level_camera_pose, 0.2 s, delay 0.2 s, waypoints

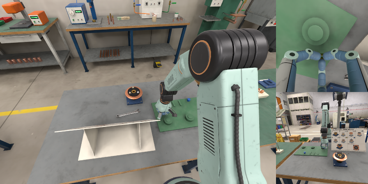R 155 661 413, 0 100 0, -100 0 -5, 8, tips 0 -12 132, 10 6 132, -11 6 132. Base. Camera 1551, 0 73 69, 100 0 0
R539665353500600500400500495008t500500500i500500500m500500500 B500500500

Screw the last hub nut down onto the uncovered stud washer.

R534645358498600509403500474000t500502498i496498497m504498498
